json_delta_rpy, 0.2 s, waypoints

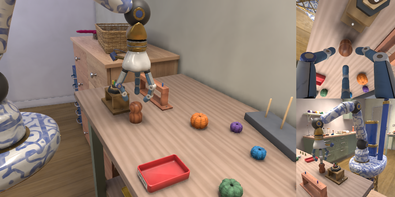R 458 -130 98, 0 0 -100, 100 -7 0, 56, tips 0 -36 146, 31 18 147, -31 18 146. Base. Camera 135 -683 391, 50 75 -43, 84 -54 3

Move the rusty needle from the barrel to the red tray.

{"arm": {"position": {"x": -0.5, "y": 16.8, "z": 12.3}, "rotation": {"roll": 0.0, "pitch": 0.0, "yaw": 8.5}, "grip": 0.24, "thumb": {"thumb_x": 0.0, "thumb_y": 11.4, "thumb_z": 0.0}, "index": {"index_x": -10.8, "index_y": -6.2, "index_z": 0.0}, "middle": {"middle_x": 9.8, "middle_y": -6.2, "middle_z": 0.0}}, "base": {"forward": 0.1, "left": 0.0, "turn_left": 0.0}}
